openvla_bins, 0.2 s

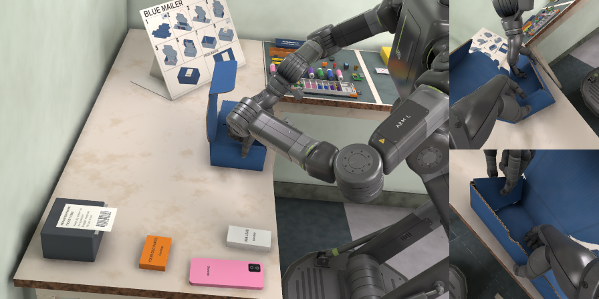R 95 -47 1644, 0 82 57, -96 15 -22, 55, tips 16 13 124, 20 88 124, 4 79 125, -12 79 121, -27 81 109. L 53 2 1489, -8 75 66, -5 65 -75, 4, tips 16 -36 124, 16 -65 125, 6 -45 63, -10 -43 56, -22 -42 51. Base. Camera 1694, 9 -83 -55

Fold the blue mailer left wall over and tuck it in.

128 128 128 128 128 128 144 128 128 128 128 128 128 128 128 128 128 128 128 128 128 128 128 128 128 153 131 127 1 128 128 128 128 127 129 128 128 128 128 128 128 128 128 128 128 128 128
